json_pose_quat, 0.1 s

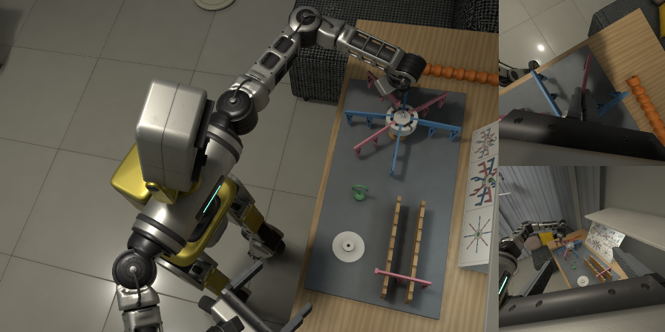R 374 -117 512, 23 93 -29, 97 -21 10, 110. L 293 573 149, -35 19 -92, 49 87 0, 5. Base. Camera 543 -226 1443, -33 28 -90, 85 50 -16
{"right": {"position": [0.374, -0.117, 0.512], "rotation": [0.341, -0.605, -0.527, -0.489], "gripper": 0.110}, "left": {"position": [0.293, 0.573, 0.149], "rotation": [0.197, -0.246, -0.948, -0.050], "gripper": 0.005}, "base": [0.000, 0.000, 0.000]}

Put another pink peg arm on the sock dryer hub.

{"left": {"position": [0.294, 0.572, 0.133], "rotation": [0.195, -0.249, -0.947, -0.050], "gripper": 0.000}}
